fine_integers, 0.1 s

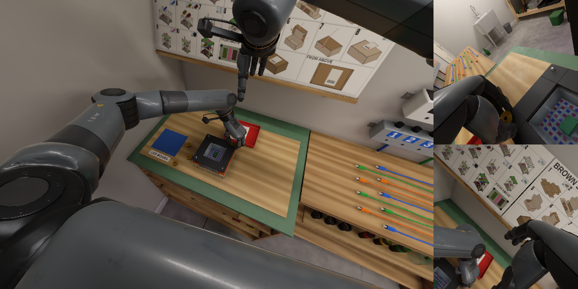R 504 51 453, 0 0 -100, 100 0 0, 96, tips 17 -13 122, 29 106 123, 6 107 125, -18 107 121. L 540 60 101, 0 1 -100, 39 92 1, 18, tips 18 -28 123, 25 -63 124, 6 -63 125, -13 -42 57. Base. Head 16 56. Camera 120 21 712, 54 15 -83, 28 -96 0
50370,5076,45300,22202,22210,-25,9600,1683,-1271,12193,2906,10596,12349,560,10699,12461,-1797,10679,12108,53957,6037,10136,-6232,-30760,-90,1844,1751,-2826,12311,2498,-6304,12413,560,-6336,12459,-1348,-4207,5670,0,0,0,2789,9769

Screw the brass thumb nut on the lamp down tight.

50275,4912,45340,22209,22219,-1,9600,1682,-1267,12195,2905,10594,12350,560,10697,12462,-1797,10676,12109,53879,5989,10423,-13736,-28148,-20,366,1807,-4329,11859,2502,-5842,12288,560,-5541,12151,-1325,-4128,5713,-7,0,-3,2798,9766
